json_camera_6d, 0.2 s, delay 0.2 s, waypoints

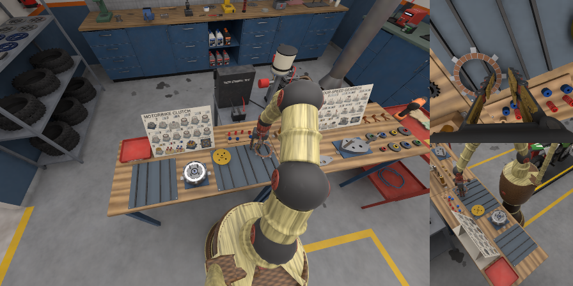R 278 26 1073, 0 56 83, -98 -17 11, 36. Base. Camera 926, 0 -56 -83
{"arm": {"position": [0.278, 0.026, 1.073], "rotation": [-0.203, 0.813, -0.545, -0.979, -0.170, 0.112], "gripper": 0.036}, "base": [0.000, 0.000, 0.000]}

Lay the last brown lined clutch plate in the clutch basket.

{"arm": {"position": [0.278, 0.027, 1.075], "rotation": [-0.194, 0.817, -0.543, -0.981, -0.164, 0.103], "gripper": 0.020}, "base": [0.000, 0.000, 0.000]}
